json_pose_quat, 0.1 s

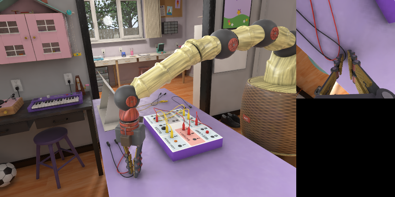R 824 297 23, 1 0 -100, -92 40 -1, 14. Base. Camera 799 846 490, -8 -94 -34, -99 10 -6
{"arm": {"position": [0.824, 0.297, 0.023], "rotation": [0.005, -0.549, 0.836, -0.002], "gripper": 0.014}, "base": [0.000, 0.000, 0.000]}

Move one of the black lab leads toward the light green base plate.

{"arm": {"position": [0.824, 0.296, 0.018], "rotation": [0.004, -0.549, 0.836, -0.003], "gripper": 0.000}}
